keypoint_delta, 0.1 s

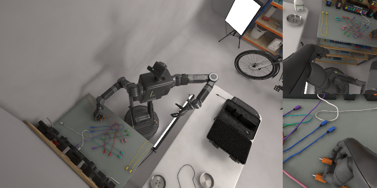R -210 1720 609, 42 84 -35, -80 16 -58, 10, tips 18 29 106, 18 64 108, 7 44 74, -10 40 66, -21 39 60. L 510 1462 651, -60 66 45, 38 -26 89, 96, tips 15 12 123, 21 -106 124, 4 -106 125, -13 -107 122, -28 -104 102. Base. Camera 1720, 11 87 48, 99 -13 0

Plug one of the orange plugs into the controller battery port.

R501501500494501496504499504t499505500i500495500m500500500r500500499l500501500 L500500500499500500499500500 B500500500
